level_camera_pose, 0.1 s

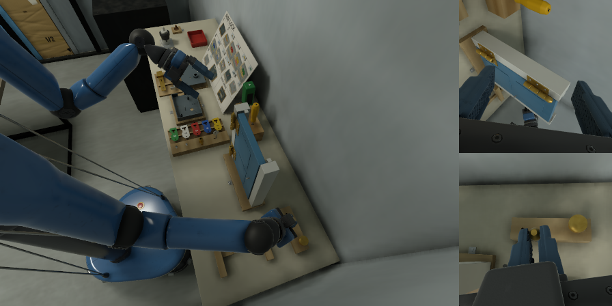R 219 719 168, 59 73 34, 49 0 -87, 13. L -77 550 591, 81 53 -25, 55 -84 2, 94. Base. Camera 862, 3 86 50, 100 -3 0
R555680292559573534549500413013 L481638398581553475555416502094 B500500500

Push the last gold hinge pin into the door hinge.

R544677293555577531548501412000 L481637398
